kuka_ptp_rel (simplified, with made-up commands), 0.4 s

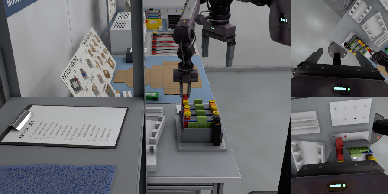R joints 82 68 -114 106 -61 -11 68, 388 -337 143, -1 0 -100, -84 54 0, 21. L joints 121 5 -110 78 -80 33 161, 512 -6 439, 0 0 -100, 0 -100 0, 110. Torso joints 914. Base. Camera 1296 849 829, -46 -78 -42, -86 51 -2

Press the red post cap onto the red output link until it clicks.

R: PTP_REL {A1 0.07, A2 0.25, A3 0.03, A4 0.35, A5 0.10, A6 -0.52, A7 0.03}
R: GRIP(31.0)
